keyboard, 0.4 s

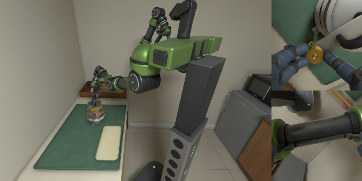R 209 184 1012, 0 100 0, -71 0 71, 126, tips 0 -75 146, 12 74 147, -12 74 147. L -360 653 1103, 0 100 0, -62 0 -78, 21, tips 0 18 146, 12 -21 147, -12 -18 147. Base. Camera 1697, 2 48 88, 100 -3 0

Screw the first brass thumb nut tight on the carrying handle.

L> e42 x17 thumb 0 -5 -2 index 0 5 -2 middle 0 4 -2
